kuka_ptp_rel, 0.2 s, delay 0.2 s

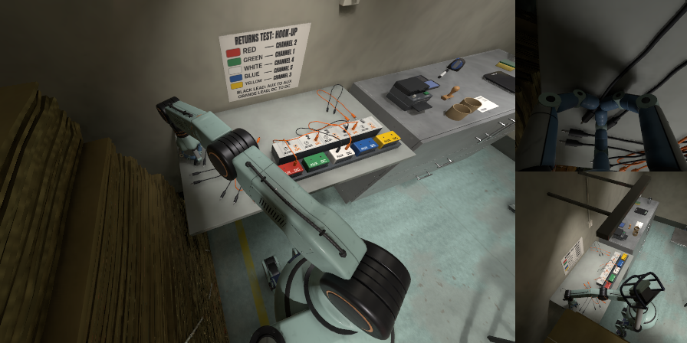R joints -27 69 30 -3 82 126, 579 307 858, -13 -5 -99, -14 -99 6, 4, tips 0 -12 130, 6 4 131, -10 6 132. Torso joints 268. Base. Camera 37 188 1503, 51 -16 -85, -31 -95 0

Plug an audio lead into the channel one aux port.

PTP_REL {A1 -0.06, A2 -1.31, A3 1.31, A4 -0.01, A5 -0.03, A6 0.06}
GRIP(1.8)
SET_thumb({thumb_x 0.0, thumb_y 1.6, thumb_z -0.7})
SET_index({index_x -2.1, index_y -1.9, index_z -1.8})
SET_middle({middle_x 1.4, middle_y -0.7, middle_z -1.6})
